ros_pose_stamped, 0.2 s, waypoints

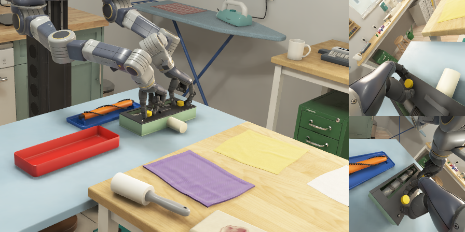R 622 -85 65, 0 0 -100, -31 95 0, 30, tips 14 24 124, 24 69 125, 6 69 126, -10 43 57, -22 41 53. L 617 76 66, 0 0 -100, -49 -87 0, 32, tips 16 -23 125, 24 -71 126, 6 -70 125, -10 -41 58, -22 -42 53. Base. Camera 1862 -1255 768, -64 67 -38, 70 71 7
right_pose: {position: {x: 0.6217, y: -0.0848, z: 0.0651}, orientation: {x: 0.158, y: -0.987, z: 0.000, w: 0.002}}
right_gripper: {position: 0.0299}
right_thumb: {thumb_x: 0.0145, thumb_y: 0.0241, thumb_z: 0.1245}
right_index: {index_x: 0.0238, index_y: 0.0689, index_z: 0.1254}
right_middle: {middle_x: 0.0057, middle_y: 0.0691, middle_z: 0.1257}
right_ring: {ring_x: -0.0101, ring_y: 0.0426, ring_z: 0.0568}
right_little: {little_x: -0.0219, little_y: 0.0409, little_z: 0.0529}
left_pose: {position: {x: 0.6171, y: 0.0760, z: 0.0662}, orientation: {x: -0.967, y: 0.255, z: 0.000, w: 0.001}}
left_gripper: {position: 0.0319}
left_thumb: {thumb_x: 0.0160, thumb_y: -0.0233, thumb_z: 0.1246}
left_index: {index_x: 0.0244, index_y: -0.0707, index_z: 0.1256}
left_middle: {middle_x: 0.0060, middle_y: -0.0696, middle_z: 0.1250}
left_ring: {ring_x: -0.0100, ring_y: -0.0411, ring_z: 0.0576}
left_little: {little_x: -0.0220, little_y: -0.0416, little_z: 0.0525}
base: {forward: 0.0000, left: 0.0000, turn_left: 0.000}

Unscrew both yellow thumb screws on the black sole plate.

right_pose: {position: {x: 0.6217, y: -0.0847, z: 0.0655}, orientation: {x: 0.158, y: -0.987, z: 0.000, w: 0.002}}
right_gripper: {position: 0.0316}
right_thumb: {thumb_x: 0.0146, thumb_y: 0.0235, thumb_z: 0.1245}
right_index: {index_x: 0.0238, index_y: 0.0685, index_z: 0.1254}
right_middle: {middle_x: 0.0057, middle_y: 0.0706, middle_z: 0.1256}
right_ring: {ring_x: -0.0101, ring_y: 0.0406, ring_z: 0.0620}
right_little: {little_x: -0.0209, little_y: 0.0395, little_z: 0.0577}
left_pose: {position: {x: 0.6174, y: 0.0757, z: 0.0665}, orientation: {x: -0.967, y: 0.255, z: -0.001, w: 0.001}}
left_gripper: {position: 0.0356}
left_thumb: {thumb_x: 0.0154, thumb_y: -0.0212, thumb_z: 0.1246}
left_index: {index_x: 0.0239, index_y: -0.0721, index_z: 0.1253}
left_middle: {middle_x: 0.0060, middle_y: -0.0713, middle_z: 0.1250}
left_ring: {ring_x: -0.0100, ring_y: -0.0401, ring_z: 0.0618}
left_little: {little_x: -0.0214, little_y: -0.0399, little_z: 0.0566}
